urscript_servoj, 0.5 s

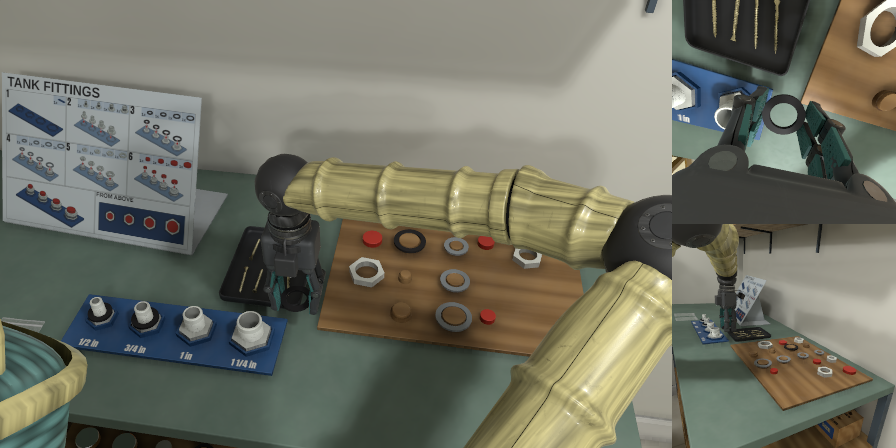R joints 123 38 63 117 -69 -75 71, 634 -92 87, 1 -1 -100, -2 -100 1, 50. Torso joints 510. Base. Camera -39 -262 869, 73 11 -67, 14 -99 -1
servoj([2.1506, 0.6637, 1.1079, 2.0369, -1.2051, -1.3161, 1.2363])
rq_move(141)
set_torso([0.510])
set_base([0.000, 0.000, 0.0000])

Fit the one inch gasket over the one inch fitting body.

servoj([2.1383, 0.4536, 1.1761, 2.0113, -1.1546, -1.2620, 1.3986])
set_base([0.000, 0.000, 0.0002])
